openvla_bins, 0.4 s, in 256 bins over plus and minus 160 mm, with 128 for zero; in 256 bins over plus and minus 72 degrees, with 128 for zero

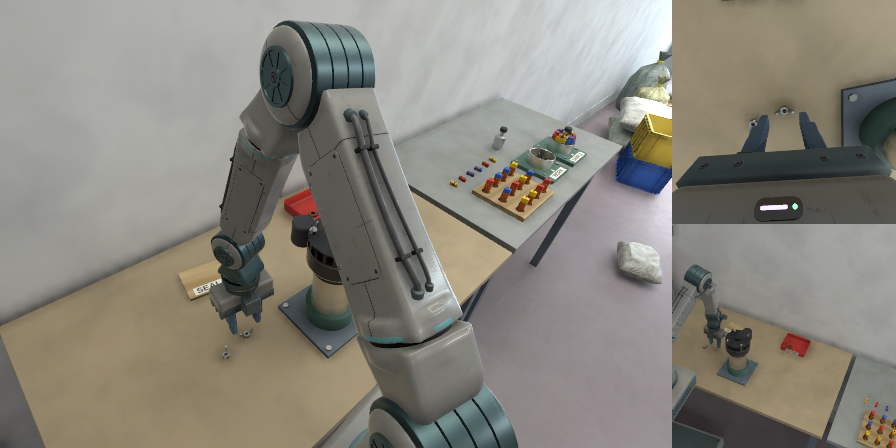R -188 201 810, -10 75 65, 79 -34 51, 42. Base. Camera 1529, 10 -75 -65

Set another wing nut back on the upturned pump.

128 131 131 128 127 127 96 128 128 128
